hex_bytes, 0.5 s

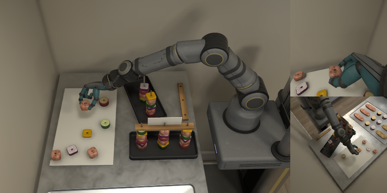R -218 926 780, -40 73 -56, -81 0 58, 20, tips 13 16 104, 13 60 105, 5 36 55. Base. Camera 1055, 1 75 66, 100 -1 0

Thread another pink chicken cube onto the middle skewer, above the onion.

54D59031884E80F79CF1080080080080080080080080E7E7800800800
